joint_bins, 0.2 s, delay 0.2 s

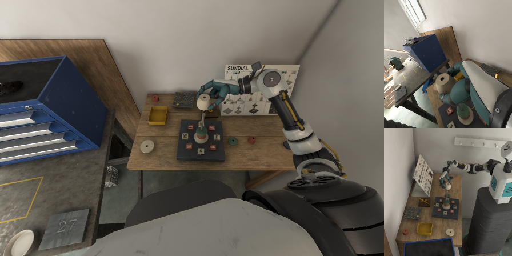R joints 16 47 119 103 -71 28, 418 -165 308, -32 79 -52, 91 40 6, 49, tips 15 15 124, 24 79 125, 6 79 126, -10 43 56, -22 42 51. Torso joints 437. Base. Camera 62 -23 679, 55 -14 -82, -25 -97 0

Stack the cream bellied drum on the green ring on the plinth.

124 124 124 126 126 120 91 128 128 128 128 128 128 128 128 128 128 128 128 128 128 128 128 128 128 128
